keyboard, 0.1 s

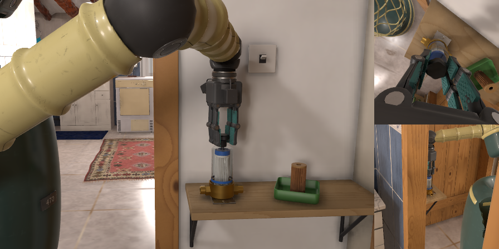R 95 207 943, 0 100 0, 94 0 34, 32. Camera 1194, 0 18 98, 100 0 0

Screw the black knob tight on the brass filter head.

> e12 x32
